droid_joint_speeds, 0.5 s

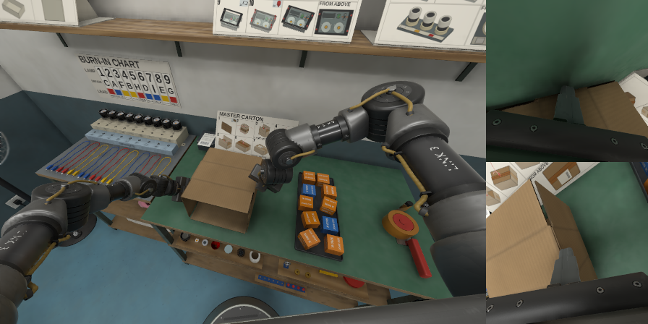R joints 93 18 -116 111 -60 -34 33, 541 -109 194, 46 10 -88, -47 -82 -33, 0. L joints 63 26 -110 54 -12 22 16, 643 172 18, 28 -64 -72, 85 -19 50, 0. Torso joints 862. Base. Head -5 47. Camera 130 -7 758, 68 -6 -73, -9 -100 0

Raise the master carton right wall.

[-0.02, -0.12, 0.02, -0.10, -0.03, -0.01, 0.06, 1.00, 0.30, 0.21, -0.18, 0.14, -0.08, 0.15, -0.36, 0.71, 0.000, 0.000, 0.000, 0.000, 0.00, 0.00]
